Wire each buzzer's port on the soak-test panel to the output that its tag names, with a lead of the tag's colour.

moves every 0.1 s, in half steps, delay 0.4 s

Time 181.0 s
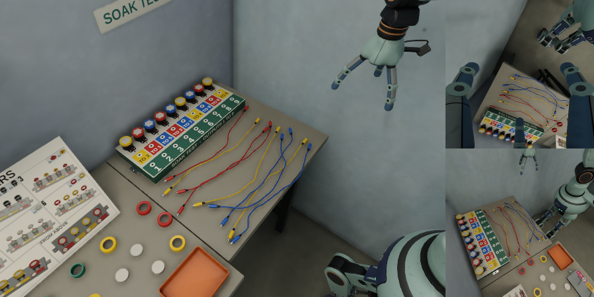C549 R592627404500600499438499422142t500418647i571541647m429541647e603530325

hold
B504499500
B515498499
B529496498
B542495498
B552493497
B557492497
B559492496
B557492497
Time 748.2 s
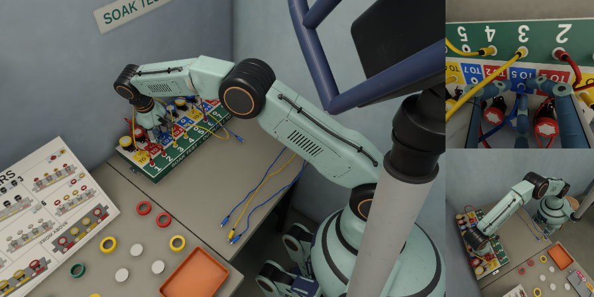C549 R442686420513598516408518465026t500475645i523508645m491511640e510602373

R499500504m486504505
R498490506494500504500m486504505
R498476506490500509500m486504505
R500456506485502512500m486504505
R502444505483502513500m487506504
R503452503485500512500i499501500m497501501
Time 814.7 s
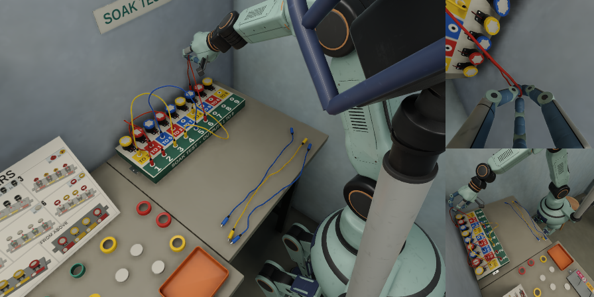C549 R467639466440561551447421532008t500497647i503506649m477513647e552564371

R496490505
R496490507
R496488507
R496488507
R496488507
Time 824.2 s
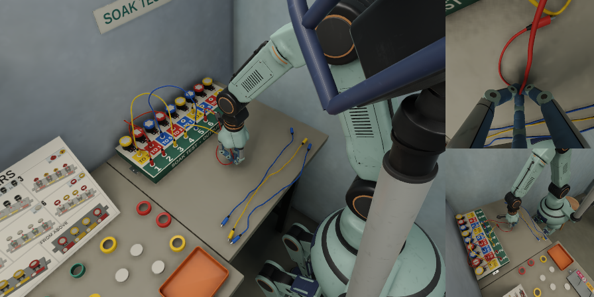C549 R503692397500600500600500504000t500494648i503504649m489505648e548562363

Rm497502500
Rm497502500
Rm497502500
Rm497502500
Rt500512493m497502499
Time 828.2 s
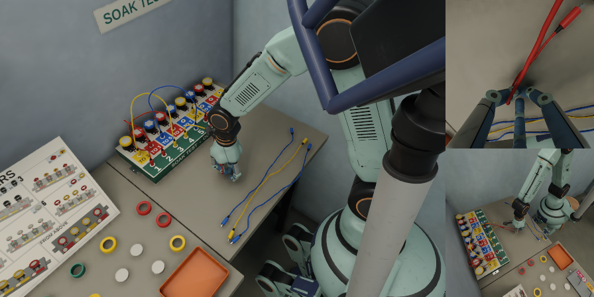C549 R497692384500600500599500511008t500497646i500508648m477513646e547562359

R495500490
R496500488500498500500
R498502489
R498502489500498500500
R496500488
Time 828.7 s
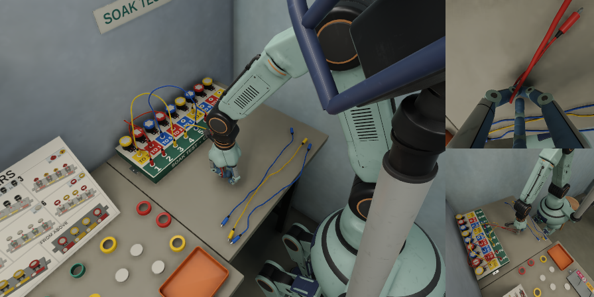C549 R496692381500600500599500513008t500497646i500508648m477513646e546562358

R496500488500498500500
R496500488
R498500489500498500500
R498500489
R496500488502498501500
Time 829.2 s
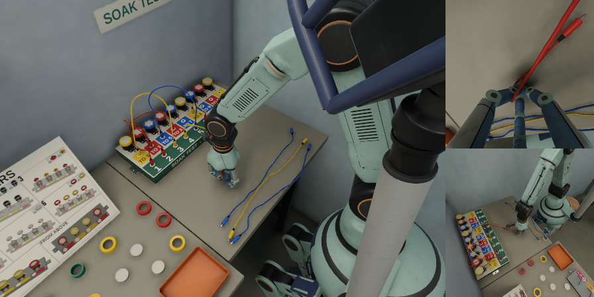C549 R495693378500600499599500514008t500497646i500508648m477513646e546562357

R496502488
R496502488500498500500
R496500488
R496500486500498500500
R496500486
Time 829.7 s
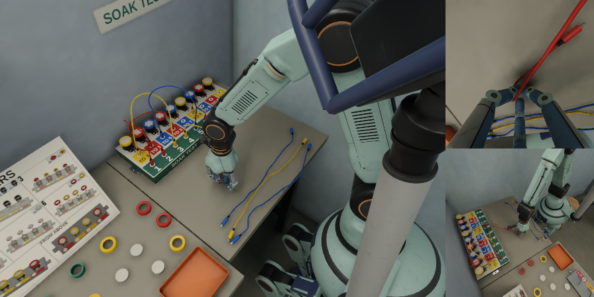C549 R494693376500600500599500516008t500497646i500508648m477513646e545562356

R496500488500498500500
R496500488
R498502489500498500500
R498502489
R496500488500498500500
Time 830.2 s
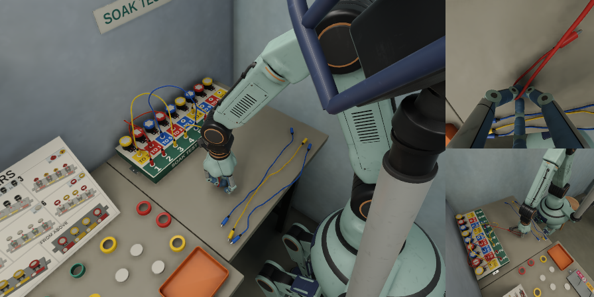C549 R493693373500600500599500517008t500497646i500508648m477513646e545562356

R496500486
R496502486500498500500
R496502486
R496500486500498500500
R501500498500500500500
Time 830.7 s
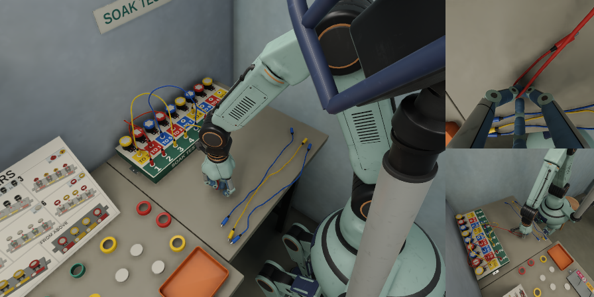C549 R492693370500600499598500519008t500497646i500508648m477513646e544562355

hold
hold
hold
hold
hold
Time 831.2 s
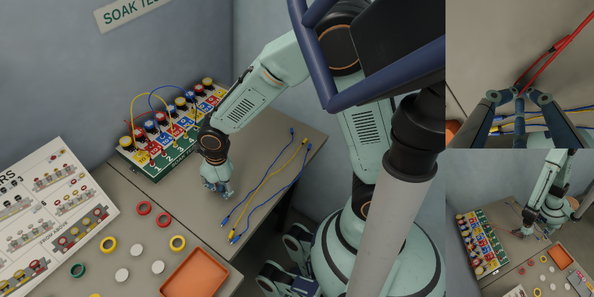C549 R491693368500600499598500520008t500497646i500508648m477513646e544562355

R503500499502498501500
R503494499502496501500
R502486501500496500500
R500474506500494500500
R499464510500492500500
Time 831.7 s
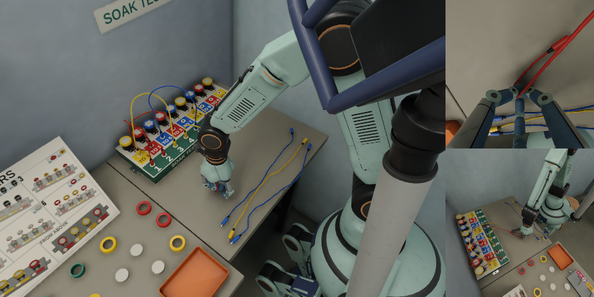C549 R491693368500600499598500520008t500497646i500508648m477513646e544562355

R497454514500492500500
R497450516502492501500
R496448518502492501500
R496450518501492498500
R495450520501492498500
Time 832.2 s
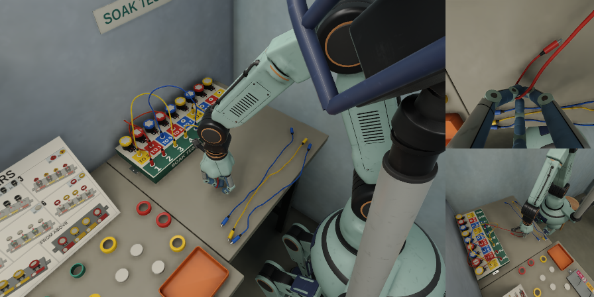C549 R491687370500600500597500525008t500497646i500508648m477513646e548560354

R495450520500492500500
R496454518500492500500
R497460516500492500500
R498472512500494500500
R499484508500494500500
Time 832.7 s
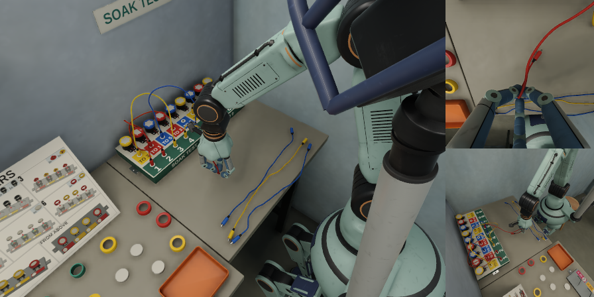C549 R490674375500600500595500532008t500497646i499508648m477513646e555557352

R499492504
R499498502
hold
hold
hold
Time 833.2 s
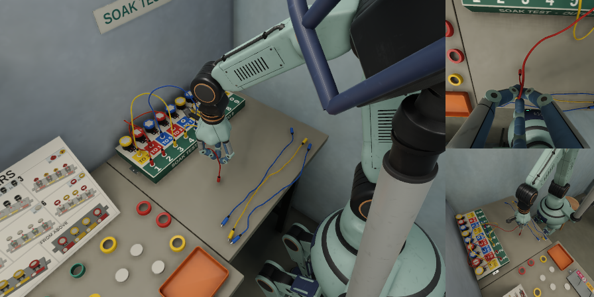C549 R489664378499600500592500539009t500498646i497508647m477513646e559555351

hold
hold
hold
hold
hold
